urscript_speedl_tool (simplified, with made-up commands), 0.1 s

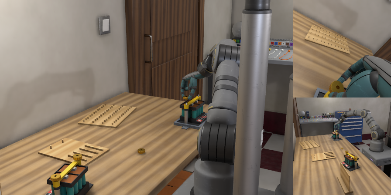R 150 447 1412, -21 96 -19, -70 -1 72, 11, tips 13 23 105, 13 56 105, 5 38 53. Base. Camera 573, -1 30 95, 100 3 0

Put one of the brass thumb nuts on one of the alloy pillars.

speedl(in_tool([-0.010, 0.002, 0.033, 0.00, 0.00, 0.00]), a=5)
rq_move(255)
set_thumb([0.000, 0.000, 0.000])
set_index([0.000, 0.000, 0.000])
set_middle([0.000, 0.000, 0.000])
set_base([0.000, 0.000, 0.00])
